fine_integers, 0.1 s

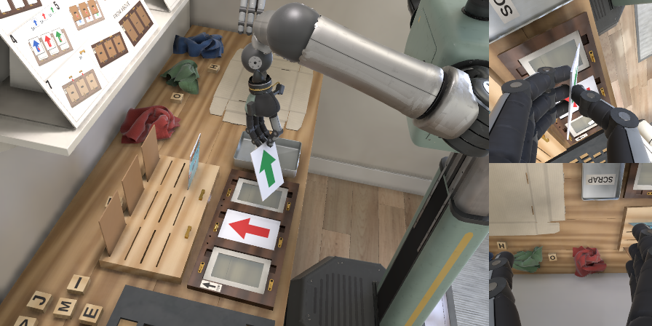R 529 -280 408, 0 0 -100, 0 100 0, 126, tips 0 -75 145, 23 74 147, 0 74 147, -23 74 147. L 434 -17 190, -24 16 -96, -82 50 28, 0, tips 0 8 145, 23 -7 146, 0 -6 147, -23 -6 147. Base. Camera 414 912 963, 6 -73 -68, -99 -15 8
52949,-28012,40796,-12,-31398,19,12610,0,-7531,14509,2303,7364,14674,0,7364,14674,-2303,7364,14674,43379,-1734,18997,14521,-26071,-3841,0,0,818,14455,2303,-715,14637,0,-643,14662,-2303,-565,14702,0,0,0

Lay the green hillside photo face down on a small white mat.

53032,-28124,40740,-13,-31397,22,12610,0,-7528,14510,2303,7360,14675,0,7360,14675,-2303,7360,14675,43974,-2480,17639,15636,-24437,-4868,0,0,-656,13716,2303,-106,14389,0,114,14354,-2303,268,14356,-10,-9,-3
